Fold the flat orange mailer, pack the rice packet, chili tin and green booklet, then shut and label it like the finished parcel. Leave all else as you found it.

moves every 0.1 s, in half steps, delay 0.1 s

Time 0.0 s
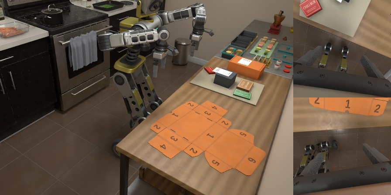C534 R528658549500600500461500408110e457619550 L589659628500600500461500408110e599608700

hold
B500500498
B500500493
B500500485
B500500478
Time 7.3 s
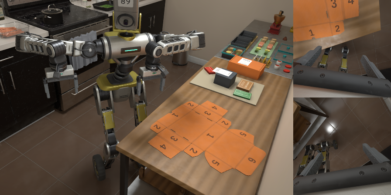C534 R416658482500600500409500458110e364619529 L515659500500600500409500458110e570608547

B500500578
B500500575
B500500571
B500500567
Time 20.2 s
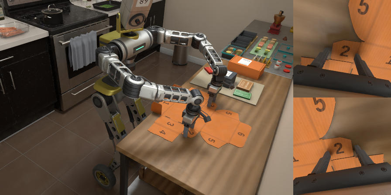C534 R568708486502600505445505416069e496639477 L611708552497600496446495416070e591636621

R509502513 L491502487
R509494513503498497500 L492492488497500503497e500490497
R508472512509498495500 L493470490491500505500
R509450513516500488492 L489448485482502510493
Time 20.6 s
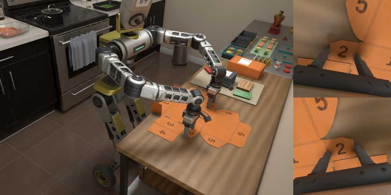C534 R568708487502600503445504416069e497639478 L610708551497600497446496416069e591636620

R512442519525500483500 L485442481475502517500
R517446531532498479491 L480446475471502521492
R519454534534498478500 L479456471466502522500
R523466538535498476490e479508489 L476466468465502524490
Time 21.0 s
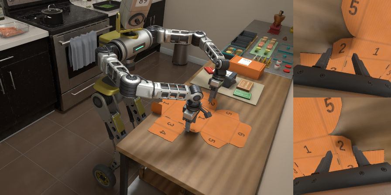C534 R569698487509599514445517418057e492637474 L610698550490599486447483417057e592633626

R522478537537498478500 L476476468465502524500
R522490537535498479490 L475488466468502524490
R523500538531500480500 L474498462471500521500
R526510541525500486494 L472508460478500517494
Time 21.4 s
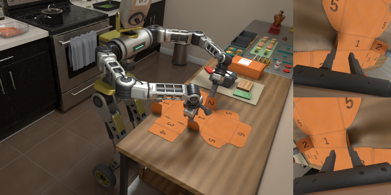C534 R573689493524590537451544425038e487639472 L606689544477590463451456425037e592636631

R527526543515500492500 L472524460488500511500
R527534543 L472534460
R522532537497500500500 L475534463501500499500
R516544526493500504500 L480542475506500495500
